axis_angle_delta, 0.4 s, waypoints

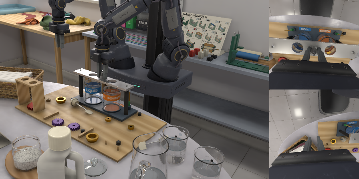R 326 -352 972, 0 0 -100, 0 100 0, 19. L 380 -3 906, 0 0 -100, 0 100 0, 24. Base. Camera 1292 821 1385, -75 -52 -41, -59 81 5

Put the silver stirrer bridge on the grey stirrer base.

right position: 0.0 0.0 0.0
left position: 0.1 0.1 -0.1; rotation: 0.80 0.58 -0.16 0.3; gripper: 0.0
base: 0.0 0.0 0.0
